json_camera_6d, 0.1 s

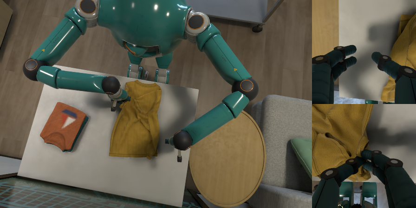R -170 -21 1109, 4 22 97, -99 -12 6, 0, tips 0 -8 145, 12 3 147, -12 5 147. L 102 183 1055, 2 20 98, -100 -7 3, 26, tips 0 22 145, 12 -21 147, -12 -21 147. Base. Camera 1179, -1 -21 -98
{"right": {"position": [-0.170, -0.021, 1.109], "rotation": [-0.129, 0.968, -0.217, -0.991, -0.117, 0.064], "gripper": 0.000, "thumb": [0.000, -0.008, 0.145], "index": [0.012, 0.003, 0.147], "middle": [-0.012, 0.005, 0.147]}, "left": {"position": [0.102, 0.183, 1.055], "rotation": [-0.077, 0.976, -0.202, -0.997, -0.071, 0.034], "gripper": 0.026, "thumb": [0.000, 0.022, 0.145], "index": [0.012, -0.021, 0.147], "middle": [-0.012, -0.021, 0.147]}, "base": [0.000, 0.000, 0.000]}

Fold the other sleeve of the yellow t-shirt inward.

{"right": {"position": [-0.152, -0.018, 1.109], "rotation": [-0.188, 0.958, -0.217, -0.982, -0.191, 0.008], "gripper": 0.000, "thumb": [0.000, 0.023, 0.125], "index": [0.012, -0.023, 0.132], "middle": [-0.012, -0.020, 0.132]}, "left": {"position": [0.102, 0.183, 1.055], "rotation": [-0.077, 0.976, -0.202, -0.997, -0.072, 0.033], "gripper": 0.027, "thumb": [0.000, 0.022, 0.146], "index": [0.012, -0.022, 0.146], "middle": [-0.012, -0.021, 0.147]}, "base": [0.000, 0.000, 0.000]}
